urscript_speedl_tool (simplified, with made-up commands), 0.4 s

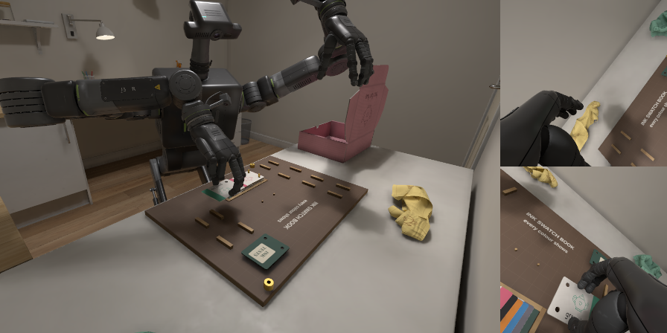R -48 282 515, -1 100 -1, 75 0 -66, 43, tips 15 21 124, 24 77 125, 7 80 126, -9 41 58, -21 40 52. L 214 53 654, 0 100 0, -47 0 88, 96, tips 15 12 123, 21 -106 124, 4 -106 125, -13 -107 122, -28 -104 102. Camera 1121, 2 42 91, 100 -4 0

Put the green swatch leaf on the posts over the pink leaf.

right: speedl(in_tool([0.207, -0.075, -0.003, -0.02, 0.00, 0.03]), a=5)
right: rq_move(180)
right: set_thumb([0.000, 0.000, 0.000])
right: set_index([0.000, 0.000, 0.000])
right: set_middle([0.000, 0.000, 0.000])
right: set_ring([-0.002, 0.002, -0.001])
right: set_little([-0.001, 0.003, -0.001])
left: speedl(in_tool([0.000, -0.001, 0.000, 0.00, 0.00, 0.00]), a=5)
left: rq_move(0)
left: set_thumb([0.000, 0.000, 0.000])
left: set_index([0.000, 0.000, 0.000])
left: set_middle([0.000, 0.000, 0.000])
left: set_ring([0.000, 0.000, 0.000])
left: set_little([0.000, 0.000, 0.000])
